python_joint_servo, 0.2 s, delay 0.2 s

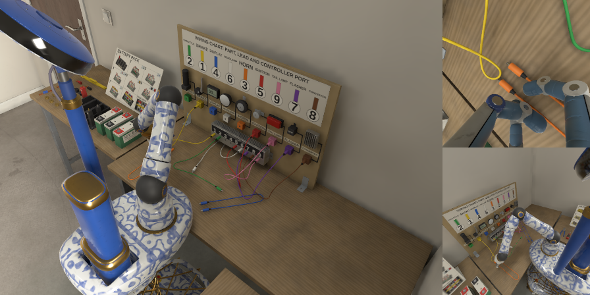R joints -25 45 40 115 -89 48 -57, 408 358 42, 48 3 -87, -87 -6 -48, 29, tips 0 28 101, 16 9 132, -17 9 132. Torso joints 525. Base. Camera -415 -755 1236, 56 50 -66, 67 -74 1
arm.servo_j([-0.432, 0.792, 0.702, 1.999, -1.547, 0.837, -0.992])
arm.gripper.move(0.029)
arm.move_thumb(0.000, 0.028, 0.101)
arm.move_index(0.016, 0.009, 0.132)
arm.move_middle(-0.017, 0.009, 0.132)
torso.move(0.525)
base.move(0.000, 0.000, 0.000)

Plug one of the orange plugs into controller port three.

arm.servo_j([-0.384, 0.829, 0.653, 2.025, -1.707, 0.730, -1.019])
arm.gripper.move(0.028)
arm.move_thumb(0.000, 0.028, 0.102)
arm.move_index(0.017, 0.009, 0.132)
